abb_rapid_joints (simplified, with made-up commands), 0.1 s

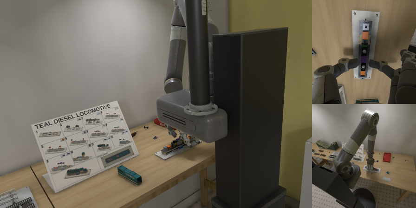R joints 30 47 15 133 -82 14 -130, 398 -94 64, -2 -1 -100, -100 -9 2, 25, tips 0 -26 158, 30 107 170, 0 22 160, -30 113 167. Torso joints 961. Base. Camera -531 580 596, 82 -50 -29, -54 -84 -9
MoveAbsJ [30.0,46.6,15.1,132.9,-81.8,13.7,-129.8], v10, fine, tool0;
g_MoveTo 24.7;
Set_thumb [0.0,-25.8,158.1];
Set_index [30.3,106.9,170.2];
Set_middle [0.0,22.2,160.0];
Set_ring [-30.3,112.9,166.9];
Set_torso [961.3];
Set_base [0.0,0.0,0.0];

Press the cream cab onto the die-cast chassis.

MoveAbsJ [33.6,46.1,21.8,131.1,-74.2,20.6,-139.9], v300, fine, tool0;
g_MoveTo 61.0;
Set_thumb [0.0,-45.8,173.1];
Set_index [30.3,122.0,159.2];
Set_middle [0.0,41.2,176.0];
Set_ring [-30.3,122.9,157.9];
